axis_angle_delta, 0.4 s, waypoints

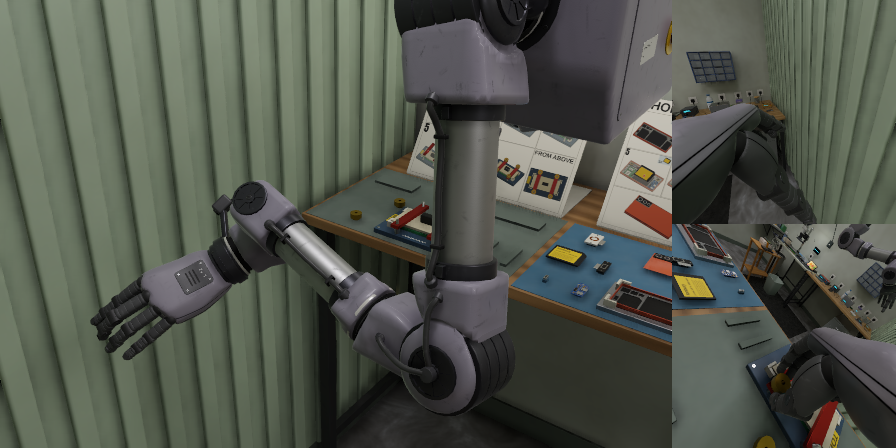R 361 -443 914, 1 0 -100, -45 89 0, 28, tips 15 26 124, 22 68 125, 5 68 125, -11 40 66, -27 38 59. L 414 365 1063, 60 18 -78, -5 -96 -26, 96, tips 15 12 123, 26 -105 124, 5 -106 125, -16 -106 122, -40 -102 103. Base. Camera -290 846 1630, 54 -70 -47, -79 -61 -1

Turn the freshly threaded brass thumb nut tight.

right position: -0.1 0.0 0.1; rotation: -0.04 0.17 0.98 4.1; gripper: 2.2; thumb: 0.0 0.4 0.0; index: 0.0 -0.3 0.0; middle: 0.0 -0.4 0.0; ring: 0.0 0.0 0.0; little: 0.0 0.0 -0.1
left position: -0.1 0.0 0.0; rotation: -0.85 0.36 -0.39 0.1
base: 0.0 0.0 0.0
